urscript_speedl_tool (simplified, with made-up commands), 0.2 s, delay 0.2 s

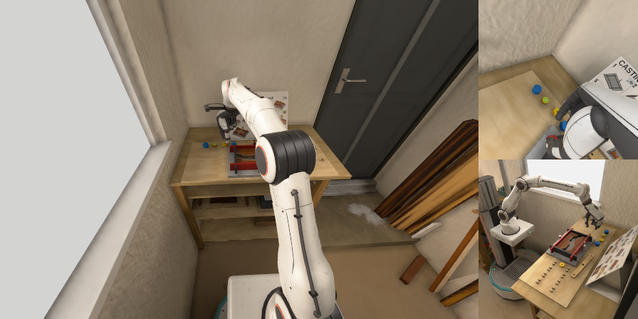R -74 479 729, 6 99 -14, -35 15 92, 25, tips 21 35 176, 22 101 178, 9 62 105, -14 57 93, -30 56 85. Camera 601, 0 65 76, 100 0 0

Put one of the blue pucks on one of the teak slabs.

speedl(in_tool([0.140, 0.196, 0.002, -0.21, -0.03, -0.33]), a=5)
rq_move(206)
set_thumb([0.000, 0.000, 0.000])
set_index([0.001, -0.006, 0.000])
set_middle([0.000, 0.000, 0.000])
set_ring([0.000, 0.000, 0.000])
set_little([-0.005, -0.002, 0.001])
